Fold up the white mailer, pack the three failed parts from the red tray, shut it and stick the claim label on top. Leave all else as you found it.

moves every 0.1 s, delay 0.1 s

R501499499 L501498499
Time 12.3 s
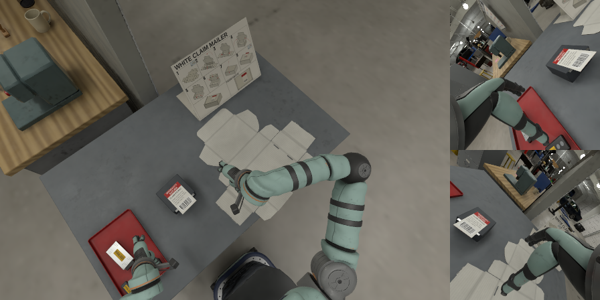C569 R507703299500600500437500578080t513490603i518589604m503590605e595669298 L440725245500600500563500422081t513510603i518411604m503410605e415699165

B499498500
B498492500
B497483501
L504498501 B495474501
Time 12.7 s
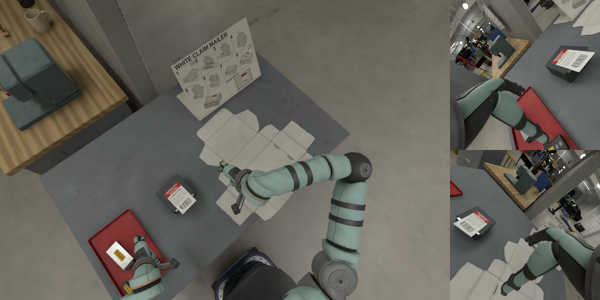C569 R509703299501600500437500578080t513490603i518589604m503590605e596669298 L441726245500600500563500422081t513510603i518411604m503410605e417699165

B492467501
B491460502
B490453502
B488448502
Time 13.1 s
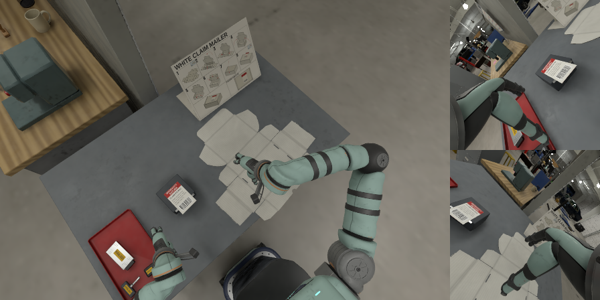C569 R523703307500600500437500577080t513490603i518589604m503590605e609670305 L456725252500600500563500423081t513510603i518411604m503410605e430699172

B487443502
R502498500 B486438502
B486435502
B486434503
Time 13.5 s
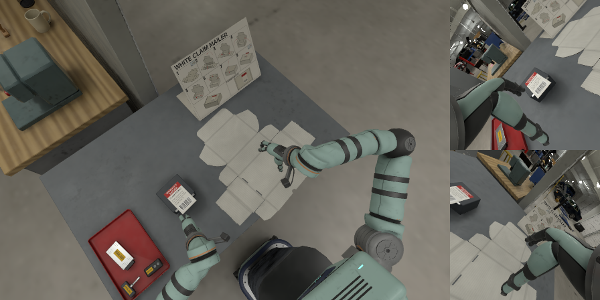C569 R546703319500600500436500577080t513490603i518589604m503590605e631669317 L480726263500600500564500423081t513510603i518411604m503410605e453699182

B485434503
B485434502
B486435502
B486437503
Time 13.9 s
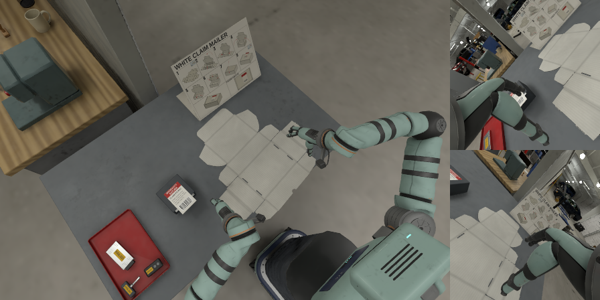C569 R573703332500600500436500577080t513490603i518589604m503590605e657669331 L506725277500600500564500424081t513510603i518411604m503410605e480699195

B487441503
B488446502
B489451501
B490457501
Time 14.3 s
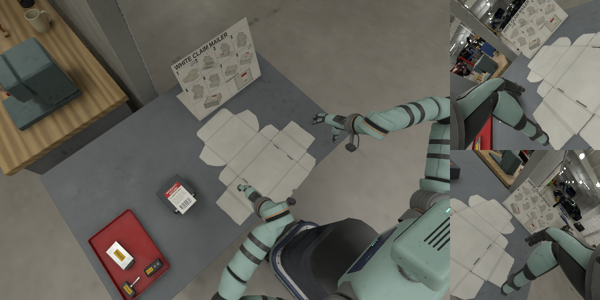C569 R595703345500600500435500576080t513490603i518589604m503590605e680669344 L530725288500600500565500424081t513510603i518411604m503410605e504699206

B492464502
B494472502
B496480501
B497488500
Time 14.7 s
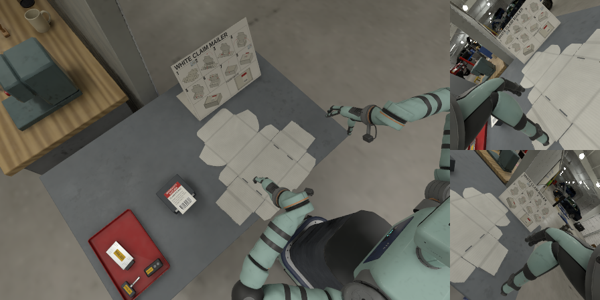C569 R608703352500600500435500576080t513490603i518589604m503590605e694669352 L543725295500600500565500424081t513510603i518411604m503410605e519699213

hold
hold
hold
hold
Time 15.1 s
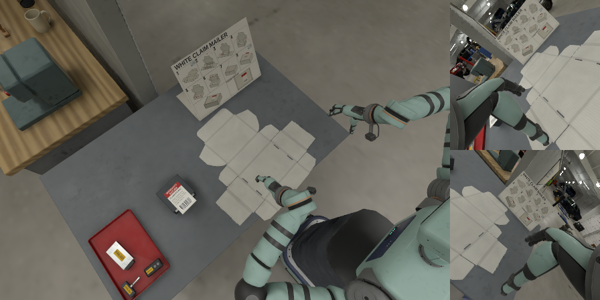C569 R609703352500600500435500576080t513490603i518589604m503590605e697669354 L544726295500600500565500424081t513510603i518411604m503410605e522699215

hold
hold
hold
R499500496498500501500
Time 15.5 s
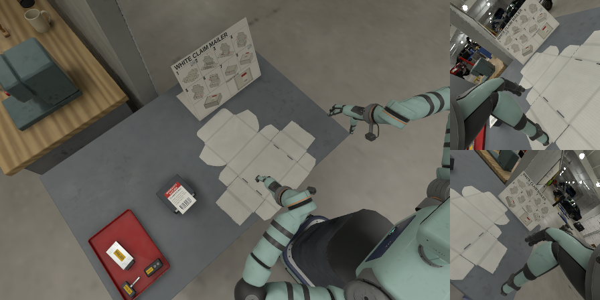C569 R610703352500600500435500576080t513490603i518589604m503590605e697669353 L544725296500600500565500424081t513510603i518411604m503410605e522699215

R498501492494500502500
R497503488490500504500e501503501
R496503484486501505500e501503501
R495502480482502506500e500506502
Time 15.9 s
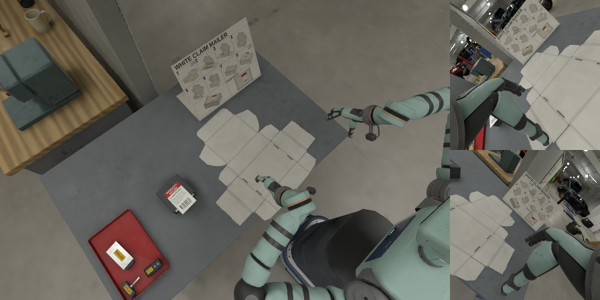C569 R608704348496599488435506576080t513490603i518589604m503590605e697670354 L544725296500600500565500424081t513510603i518411604m503410605e522699215

R493502476478503508500e502509503
R491499472473504509500e503509503
R491494469468505510500e505508502
R491488467464507510500e504512503
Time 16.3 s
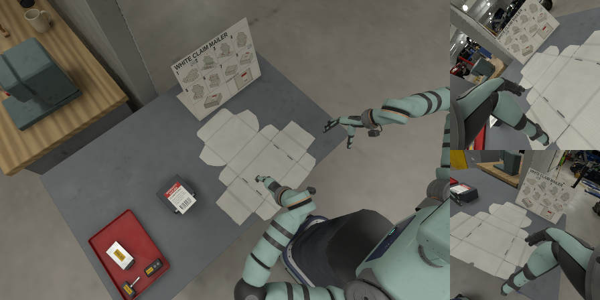C569 R604705336483587454437526573080t513490603i518589604m503590605e698673355 L544725296500600500565500424081t513510603i518411604m503410605e522699215

R490481468460510510500e504513503
R489473471455513510500e507511502
R489464476450515509500e507512502
R490457485446516508500e507515502
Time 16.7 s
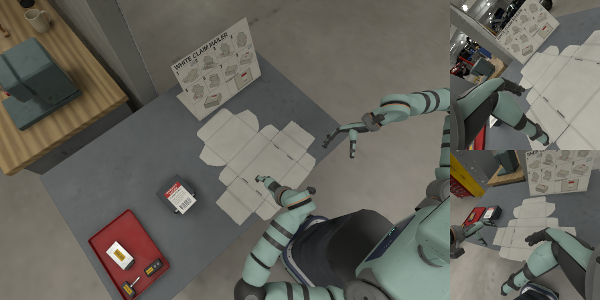C569 R598694321462540417442560556080t513490603i518589604m503590605e701677355 L544725296500600500565500424081t513510603i518411604m503410605e522699215

R490452497443518506500e507516502
R490450511439520504500e508515502
R492452526436520502500e509514501
R495457541433520500500e511512500
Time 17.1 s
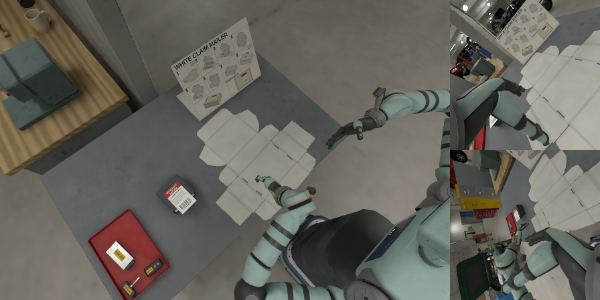C569 R593671323437464431447584504080t513490603i518589604m503590605e705682356 L544725296500600500565500424081t513510603i518411604m503410605e522699215

R498467553431521499500
R502481562430521497500
R506497567429520496500
R509512567429519496500
